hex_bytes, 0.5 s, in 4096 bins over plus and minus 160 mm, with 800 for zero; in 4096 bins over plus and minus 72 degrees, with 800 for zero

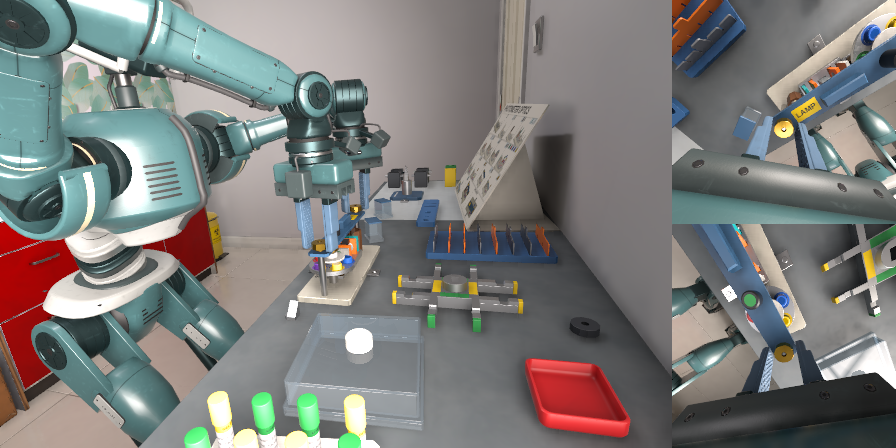R -41 189 547, 0 100 0, 85 0 -52, 33. L 24 188 752, 0 100 0, -91 0 -41, 32. Base. Camera 290, -2 29 96, 100 8 0

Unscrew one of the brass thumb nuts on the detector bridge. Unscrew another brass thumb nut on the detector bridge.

800800800801800742FFF7FF7FE80080280174BFFF800800800
